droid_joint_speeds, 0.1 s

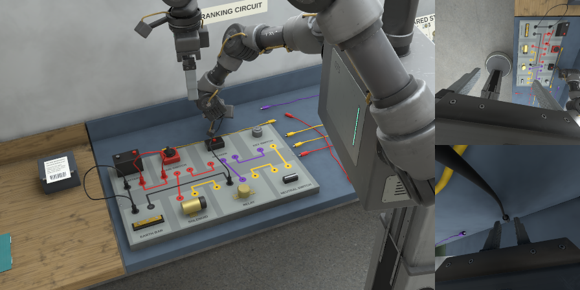R joints 56 53 -116 59 -61 -36 38, 327 -734 26, -20 -74 -65, 96 -27 1, 28. L joints 153 -16 -130 81 -30 67 -157, 451 -79 590, 0 0 -100, 0 -100 0, 110. Torso joints 935. Base. Camera 470 828 1135, -6 -78 -63, -99 12 -5

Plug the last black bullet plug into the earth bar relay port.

[-0.05, -0.04, 0.00, -0.11, 0.08, 0.04, -0.06, 0.75, 0.00, 0.00, 0.00, 0.00, 0.00, 0.00, 0.00, 0.00, 0.000, 0.000, 0.000, 0.00]
